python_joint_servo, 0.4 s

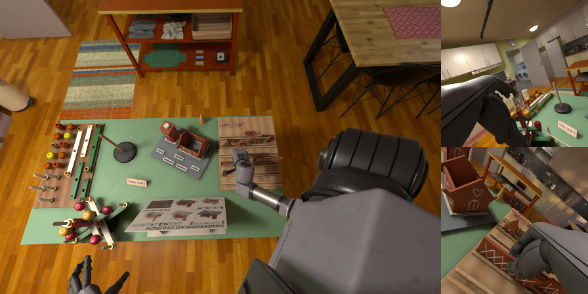R joints -26 -3 86 -46 -46 82, 267 -323 78, 0 0 -100, 57 -82 0, 4, tips 15 36 125, 21 56 126, 5 55 126, -11 40 66, -27 38 60. L joints -29 6 140 13 -43 10, 394 238 394, 50 -28 -82, -87 -9 -49, 96, tips 15 12 123, 26 -105 124, 5 -106 125, -16 -106 122, -40 -102 103. Torso joints 714. Base. Head -59 69. Camera 189 -48 1001, 19 -31 -93, -85 -52 0
right.servo_j([-0.447, -0.056, 1.506, -0.808, -0.808, 1.430])
right.gripper.move(0.004)
right.move_thumb(0.015, 0.036, 0.125)
right.move_index(0.021, 0.056, 0.126)
right.move_middle(0.005, 0.055, 0.126)
right.move_ring(-0.011, 0.040, 0.066)
right.move_little(-0.027, 0.038, 0.060)
left.servo_j([-0.499, 0.096, 2.451, 0.228, -0.755, 0.175])
left.gripper.move(0.096)
left.move_thumb(0.015, 0.012, 0.123)
left.move_index(0.026, -0.105, 0.124)
left.move_middle(0.005, -0.106, 0.125)
left.move_ring(-0.016, -0.106, 0.122)
left.move_little(-0.040, -0.102, 0.103)
torso.move(0.714)
base.move(0.000, 0.000, 0.000)
head.move(-1.023, 1.202)

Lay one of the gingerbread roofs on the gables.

right.servo_j([-0.457, -0.060, 1.544, -0.792, -0.828, 1.403])
right.gripper.move(0.000)
right.move_thumb(0.017, 0.055, 0.117)
right.move_index(0.020, 0.047, 0.123)
right.move_middle(0.005, 0.046, 0.121)
right.move_ring(-0.011, 0.040, 0.063)
right.move_little(-0.027, 0.038, 0.057)
head.move(-1.021, 1.201)
